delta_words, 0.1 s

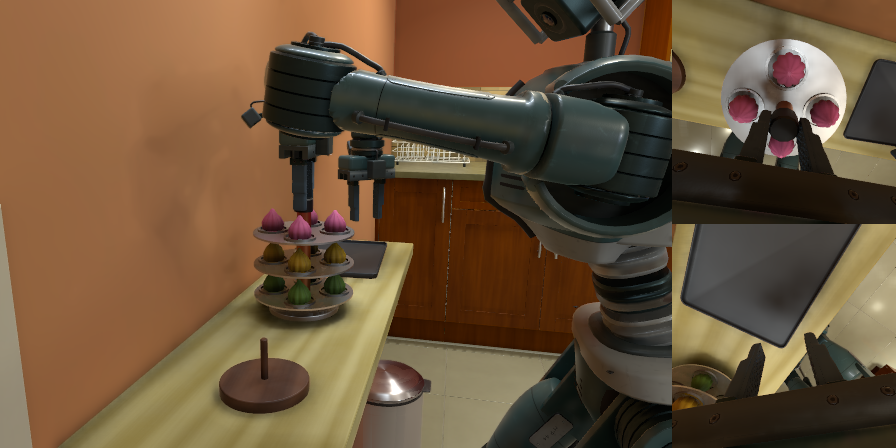R 64 206 1054, 0 100 -1, 86 0 52, 46. L -52 143 836, -1 100 0, 22 0 98, 30. Base. Camera 1188, 0 21 98, 100 -1 0

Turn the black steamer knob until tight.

R left 1 L down 7 cw 10 close 30 B500500500
